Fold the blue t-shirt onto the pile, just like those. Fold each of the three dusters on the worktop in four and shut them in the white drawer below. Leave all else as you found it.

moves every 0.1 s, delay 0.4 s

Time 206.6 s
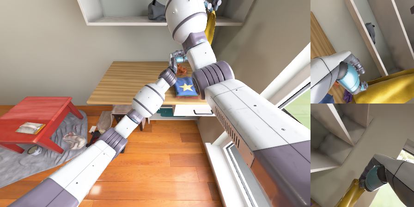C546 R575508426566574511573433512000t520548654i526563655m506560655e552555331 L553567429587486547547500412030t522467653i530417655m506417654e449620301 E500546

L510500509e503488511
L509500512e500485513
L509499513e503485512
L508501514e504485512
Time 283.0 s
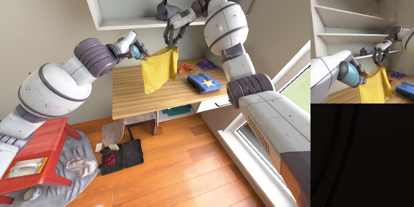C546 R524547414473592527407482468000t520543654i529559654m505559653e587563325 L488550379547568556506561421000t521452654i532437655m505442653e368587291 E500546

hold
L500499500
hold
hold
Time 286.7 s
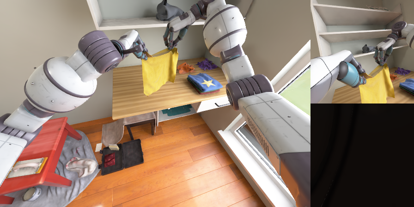C546 R524550414474593527406483469000t520544654i529559654m506560654e587564324 L488550379541572556509558419000t521452654i532437655m505442653e373585296 E500546

R512514499503489497500 L512514499
R510515499503488496500e506491500 L510515499500499500500e507507502
R508515499503487496500e510487500 L508516500
R507515499504487496500e510485501 L507516500
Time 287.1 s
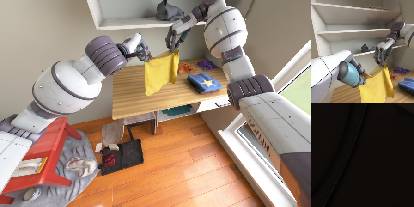C546 R528553414473592527409485461000t520544654i529559654m506560654e588564324 L492553379541572556509558419000t521452654i532437655m505442653e376588297 E500546

R504516499504486496500e506486501 L504517499
R501516500504487496500e504487501 L501516499
R495516500503491498500e504493499 L495516500
R490516500503496501500e503504498 L489516501
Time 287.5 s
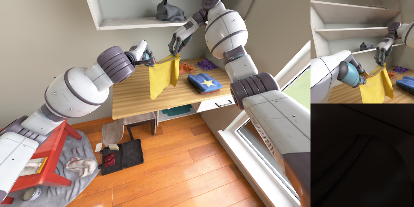C546 R532559413473593527417492445000t520544654i529559654m506559654e591561324 L496559378541572556510558419000t521452654i532437655m505442653e379591298 E500546

R483516500503498502500e499511498 L481516501
R479517501503499502500 L477516502
R477516503503500503500 L476516503
R478516505503501504500 L476517505
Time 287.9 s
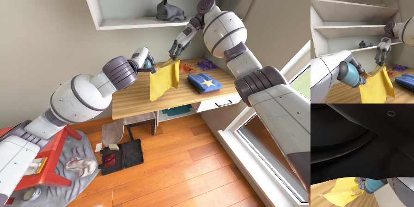C546 R532566413473592527427499432000t520544654i529559654m506559654e593557324 L497566378541572556510558419000t521452654i532437655m505442653e379595295 E500546

R478518508503503505500 L477517508
R478518510503504506500 L477517511
R479518512503504506500 L477518513e485496484
R479519513502504506500 L478518514e486495486
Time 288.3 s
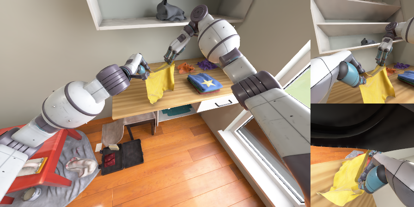C546 R524572414469590531428499430000t519544654i529559654m506560654e592562323 L489572379541572556510558419000t521452654i532437655m505442653e371596287 E500546

R479518514502505506500 L479519514
R481519514501506506500 L479519514
R482519513500505505500 L480518514
R482519513500505505500 L481518514
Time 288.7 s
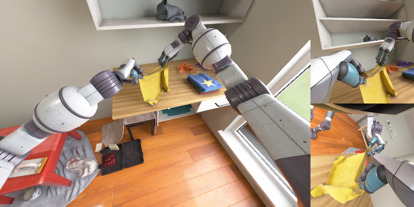C546 R515580418464586536425496434000t520544654i529559654m506560654e587568323 L479579383541572556510557419000t521452654i532437655m505442653e364596279 E500546

R482518514500505505500 L481519515
R483518514500505504500 L482518515
R484517515501505504500 L484517514
R484517514501505504500 L484517514e497498496
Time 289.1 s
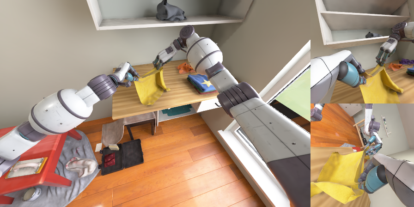C546 R507587424460583539421491439000t520544654i529559654m506560654e582573323 L471587389541572556509557419000t521452654i532437655m505442653e360595274 E500546

R486517514500505504500 L485516514
R487516513500504504500 L486515514
R488516512500504504500 L487515513
R488514512501504503500 L488514512
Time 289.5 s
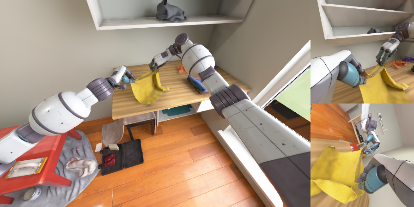C546 R499595431458581541418485444000t520544654i529559654m506560654e575576324 L464595396541572556509557419000t521452654i532437655m505442653e358596271 E500546

R490513512501504503500 L490513511
R491511510500503502500 L491511510
R495507506500502501500 L494507506
hold
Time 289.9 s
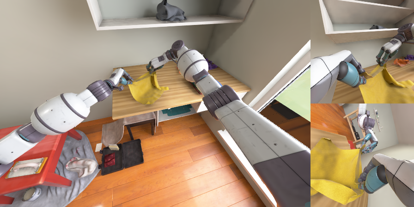C546 R494601436455578543416480449000t520544654i529559654m506560654e568577325 L458601402541572556509557419000t521452654i532437655m505442653e357596270 E500546

hold
hold
hold
hold
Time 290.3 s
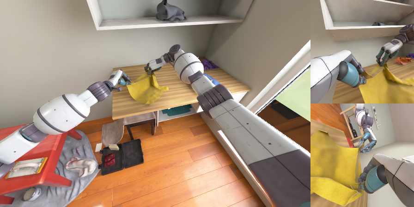C546 R490606440454577545415478452000t520544654i529559654m506560654e563577325 L454606406541572556509557419000t521452654i532437655m505442653e358597269 E500546

R504496497500499499500 L504494497
R508491494499498498500e511496500 L510488494
R512487492499498497500 L514482491500500501500
R514487492499498497500 L515481489
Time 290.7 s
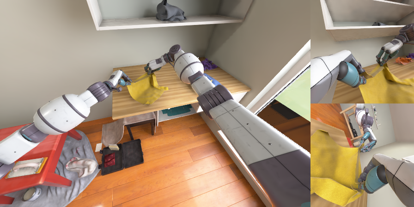C546 R490606441455577546415478453000t520544654i529559654m506560654e563577326 L454606406541572556510557419000t521452654i532437655m505442653e358597269 E500546

R514486491499497496500 L516479489e501494508
R514485491499497496500 L517478490e502493510
R515482491499496496500 L518476489
R517482490499496496500 L519475488
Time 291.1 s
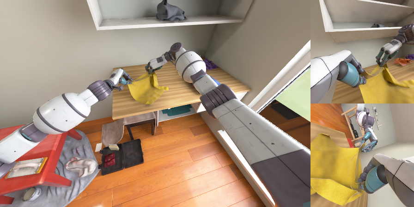C546 R493603438456578544415480451000t520544654i529559654m506560654e567576325 L457601403541572556509558419000t521452654i532437655m505442653e358597270 E500546

R518481490498496495500 L520473489
R517482489498496495500 L521473489
R517480490498497495500 L520472490e508492517
R518480490498496495500 L520471490
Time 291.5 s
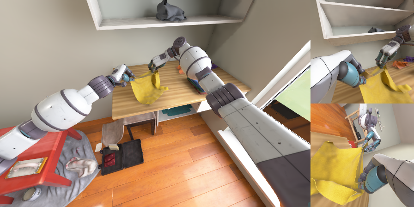C546 R499597434458581542416484448000t520544654i529559654m506560654e572574325 L464592399540572556509558419000t521452654i532437655m505442653e359594274 E500546

R518479490499495495500 L520469491500499501500
R518480490499495495500 L520470491500498501500
R518479491498495494500 L521470492501498502500
R517479491498495495500 L520470493501498502500e517491524
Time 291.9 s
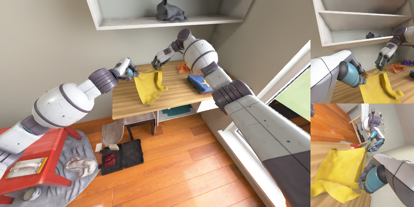C546 R506589430462584538418488444000t520544654i529559654m506560654e578570325 L473581394540572556509558419000t521452654i532437655m505442653e362593280 E500546

R516480492499495495500 L519471493501498502500e517490524
R516481492499495495500 L518471493501498501500e518490523
R516481493499495495500 L517472494501498501500e519491522
R515481493499495496500 L516473495501498501500e519489522
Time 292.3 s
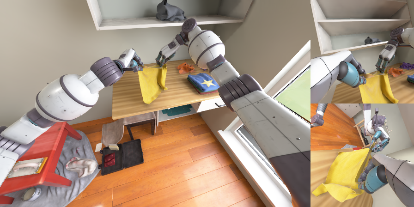C546 R514581425466588534421493439000t520544654i529559654m506560654e581565326 L481569390538573557510558419000t521452654i532437655m505442653e368591288 E500546

R514484494498495496500 L515476496501498501500e518489520
R512485495499495496500 L514477497501498501500
R510487495499496496500 L512479497
R509489496499497497500 L510483497500499501500
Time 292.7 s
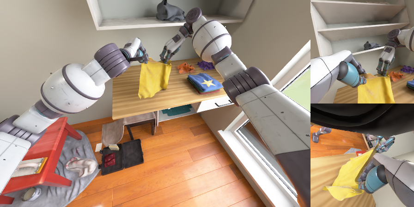C546 R521572421470590531426498433000t519544654i529559654m506560654e583558327 L488557388535572560512560421000t521452654i532437655m505442653e376587298 E500546

R506493498 L506489498
hold
hold
L499499500
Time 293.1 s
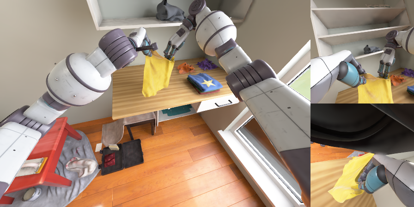C546 R526566419472592528430501429000t519544654i529559654m506559654e584553327 L494548387533572561513561422000t521452654i532437655m505442653e383583305 E500546

hold
hold
R502503502 L502501501
R506506504 L506505504501500500500
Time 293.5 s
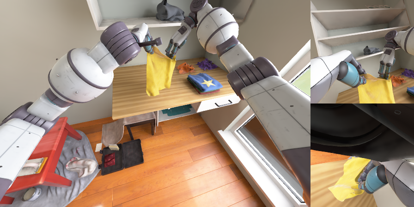C546 R528564418473593527431501428000t519544654i529560654m506559654e584551327 L495545386532572562513561422000t521452654i532437655m505442653e385582307 E500546

R508510506 L509508507
R509511508500500499500 L510510507
R508511507 L509510507e505503502
R507510506 L507511506
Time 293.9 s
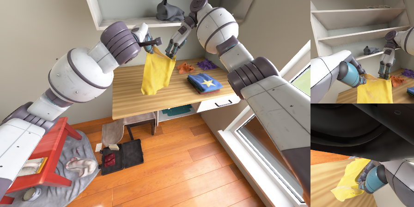C546 R528565418473593527431501428000t519544654i529560654m506559654e584551328 L496545387532572562513561422000t521452654i532437655m505442653e386582308 E500546

R505510504e502499499 L504511504
R503509503501500500500 L503512502
R500508500 L499513499
R496507497501499500500 L495514496
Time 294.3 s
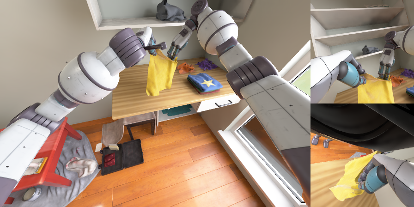C546 R531569421474593526431501428000t519544654i529559654m506559654e583551328 L500549389532572562513562422000t521452654i532437655m505442653e389584308 E500546

R491506495 L489512493
R487505493501500501500 L485512491
R484505492 L481512490e479505483
R483504492501500501500 L480513490e477504481
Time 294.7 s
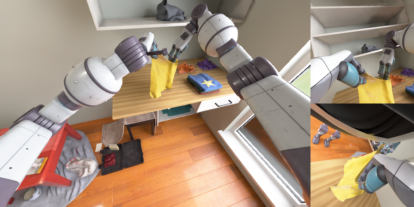C546 R533573422474593527431501428000t519544654i529559654m506560654e584552327 L501554390532572562513562422000t521452654i532437655m505442653e389587307 E500546

R483505493501500501500 L479514491e477504480
R483505494502500502500 L480515493e479504480
R484507495 L481517495500500500500e480504480
R484507497501500502500 L481518496e481504479
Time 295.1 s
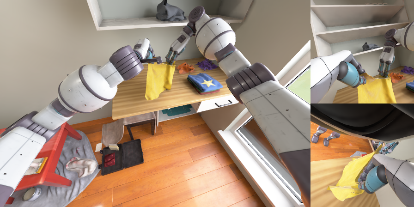C546 R528575419473592528431502427000t519544654i529559654m506560654e585556326 L495559387532571562513562422000t521452654i532437655m505442653e383590302 E500546

R484507498501500502500 L481519497e482504479
R483507498501500502500 L482519498e483503480
R483508499501500502500 L482519499e484503480
R484507500502499502500 L483519499e485503480
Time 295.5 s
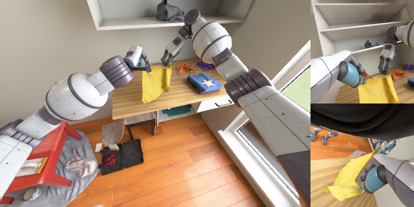C546 R521577417472591530431503428000t519544654i529559654m506560654e586561326 L487565384532571562513562422000t521452654i532437655m505442653e374591293 E500546

R485506501 L484518500e486502482
R486506501501500501500 L484518500e487501483
R487506501501500501500 L485516500e488501484
R488505501501500501500 L486514501e490500485
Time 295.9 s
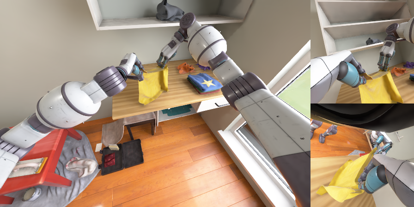C546 R514580416470590531431502428000t519544654i529559654m506560654e584564325 L479573383532571562513562422000t521452654i532437655m505442653e367593285 E500546

R491504500 L491510501e493500490
R496502500 L495505500e497500495
Le499500499
hold
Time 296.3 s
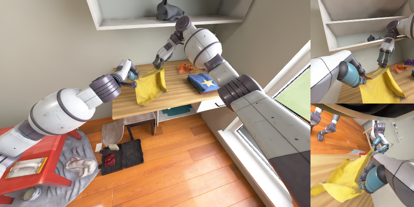C546 R508582417468589533431502427000t519544654i529559654m506560654e581566326 L473580383532571562513562422000t521452654i532437655m505442653e361593278 E500546

L501500500
hold
hold
hold
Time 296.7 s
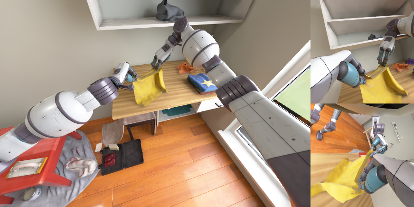C546 R505583417468589533431502427000t519544654i529559654m506560654e580567326 L470583383532571562513562422000t521452654i532437655m505442653e359594275 E500546

hold
R502495503500502501500 L501492505500501500500
R504490506500505502500 L502485511500502500500
R506486509500506502500 L503479515500503500500
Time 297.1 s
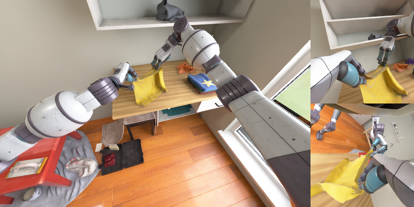C546 R505583417468589533431502427000t519544654i529559654m506560654e580567326 L471583383532571562513562422000t521452654i532437655m505442653e359594275 E500546

R507486510500507502500 L503479517500504500500e501486513
R508484512500508502500 L504477520500505500500e501483515
R509484513500509502500 L504477522500505500500e504484517
R511484514500509502500 L506477523500505499500e507486518
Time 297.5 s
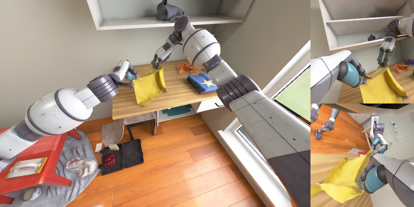C546 R506581418467588534429501430000t519544654i529559654m506560654e580566326 L471580385533571562512562422000t521452654i532437655m505442653e360592277 E500546

R513486515500509502500 L507477524500505499500e507486518
R514487516500510502500 L508478526501505500500e509486519
R515488516500510502500 L509481528501506500500e510486519
R516490516500510502500 L510484529500506500500
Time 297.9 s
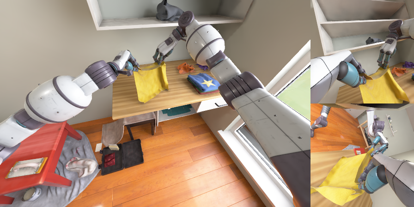C546 R510575423469587537422499438000t519544654i529559654m506560654e581563326 L473571393537572559507562422000t521452654i532437655m505442653e361586283 E500546

R516493517500509501500 L511485529500505500500
R517496518500509500500 L512486529500504501500
R518495518501508500500 L514488530500505501500
R519496518501508499500 L514489531501505501500e517485521
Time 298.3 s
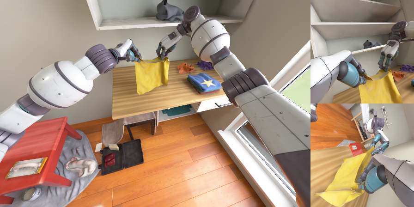C546 R515569430472587541414496449000t519544654i529560654m506560654e583559327 L476562404541571557501562421000t521452654i532437655m505442653e365580291 E500546

R520496517501507499500 L515490530501504501500e517485520
R519497517501507499500 L515491529501504501500
R520497517501507499500 L515493528500504501500
R519498516501507499500 L515495526500503500500
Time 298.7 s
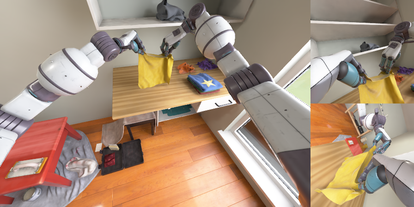C546 R523567437476587544408495460000t520544654i529560654m506560654e584556327 L482556416544572553495561421000t521452654i532437655m505442653e372575300 E500546

R518499515501506499500 L514496525500503500500
R516499513501505499500 L513499522500503501500
R514499512501505499500 L511498519501502501500
R509500507 L506499511
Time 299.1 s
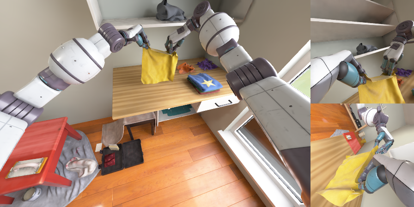C546 R531566444482587546405496469000t520544654i529560654m506560654e583551328 L488553428546573551489562422000t521452654i532437655m505442653e379569309 E500546

R503500502
L499500500
hold
R500500500500500499500
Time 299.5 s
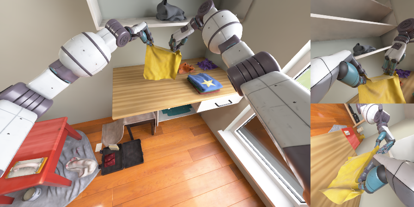C546 R538565450486586548403497477000t520544654i529560654m506560654e582547328 L493551438548573549485561423000t521452654i532437655m505442653e387565314 E500546

hold
hold
hold
hold
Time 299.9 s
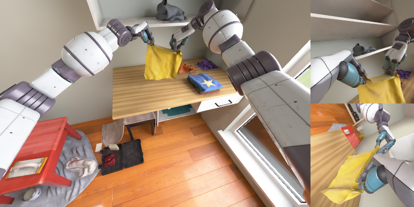C546 R539565450487586549403498478000t520544654i529560654m506560654e582547328 L494551439548573549485562423000t521452654i532437655m505442653e388565315 E500546

hold
hold
hold
hold
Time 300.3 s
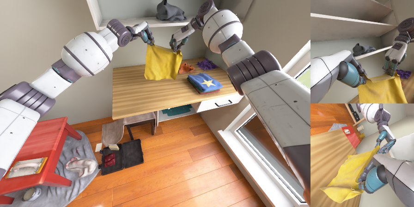C546 R539565450487586549403498478000t520544654i529560654m506560654e582547328 L494551439548573549485562423000t521452654i532437655m505442653e388565315 E500546

hold
hold
hold
hold
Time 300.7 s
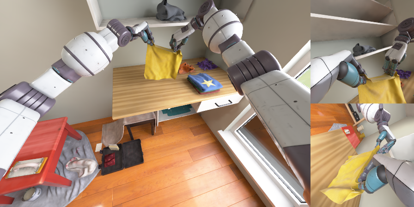C546 R539565450487586549403498478000t520544654i529560654m506560654e582547328 L494551439548573549485562423000t521452654i532437655m505442653e388565315 E500546

R500504500499500500500 L499504500
R499508500498500500500 L499508499500501500500
R498511499498500499500 L498512498e496503497
R498511498498500498500 L498513498e495503496
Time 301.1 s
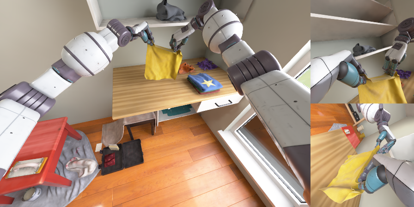C546 R539565450487586549403498478000t520544654i529560654m506560654e582547328 L494551439548573549485562423000t521452654i532437655m505442653e388565315 E500546

R498512497497500498500 L498515497
R498512496496500499500 L498516495
R497512493496500499500 L496518492
R497512491496500499500 L495519490500501500500
